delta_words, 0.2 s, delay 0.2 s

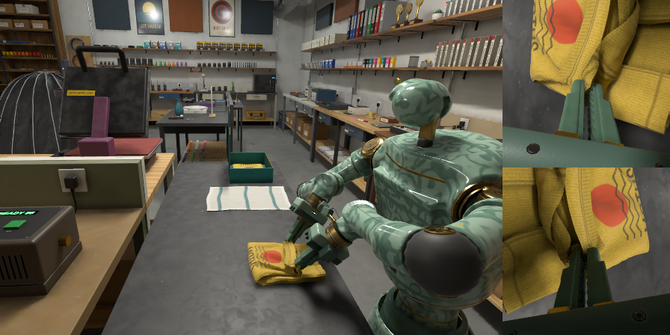R 134 498 782, -57 76 -32, -79 -61 -6, 5. L 145 496 662, -61 77 20, 79 61 5, 6. Base. Camera 1349, 1 32 95, 100 -2 0

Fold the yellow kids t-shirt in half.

R right 6 up 2 away 1 tipright 6 open 27 L right 6 up 1 tipright 6 open 24 B500500500
